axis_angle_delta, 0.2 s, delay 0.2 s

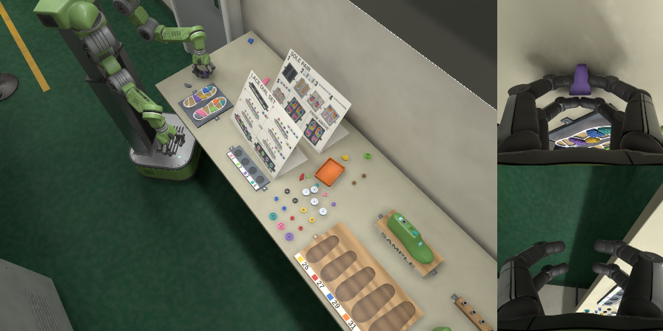R 370 -434 68, 17 -10 -98, 49 87 0, 37, tips 18 -27 131, 18 26 131, -18 26 131, -18 -26 131. L 384 76 7, 0 -19 -98, 100 2 0, 17, tips 18 17 132, 18 -16 131, -18 -6 131, -18 7 131. Base. Camera 996 -1274 1593, -15 46 -88, 98 17 -8

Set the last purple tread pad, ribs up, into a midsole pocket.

right position: 0.0 0.0 0.0; rotation: 0.57 0.82 0.02 0.1; gripper: 3.7; thumb: 0.0 0.0 0.0; index: 0.0 -0.1 0.0; middle: 0.0 0.0 0.0; ring: 0.0 0.0 0.0
left position: -0.1 -0.1 1.0; gripper: 0.3; thumb: 0.0 -0.4 -0.2; index: 0.0 0.5 -0.3; middle: 0.0 0.4 -0.2; ring: 0.0 -0.4 -0.2
